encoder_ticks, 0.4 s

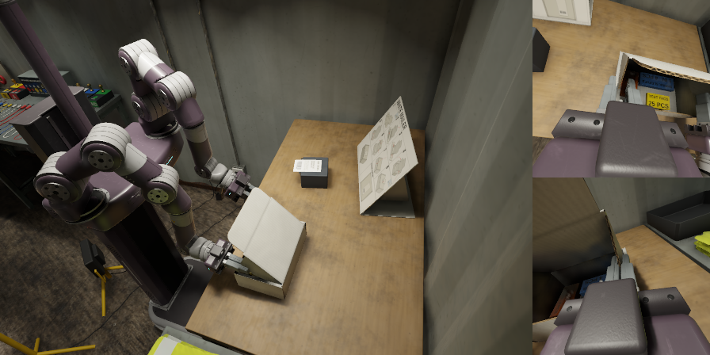R joints -26 65 74 50 32 -95 11, 475 -117 111, 99 -10 -5, -11 -99 -11, 6. L joints -21 16 86 81 21 -59 3, 445 111 161, 83 0 -56, 2 -100 2, 20. Torso joints 848. Base. Camera 802 -521 928, -34 66 -67, 93 35 -13
1750,2788,2889,2616,2414,971,2171,6,1805,2227,3024,2972,2286,1382,2077,20,848,0,0,2048

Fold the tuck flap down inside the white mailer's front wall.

1748,2789,2888,2616,2418,974,2173,0,1958,2082,2995,3144,2105,1419,1887,20,848,0,0,2048
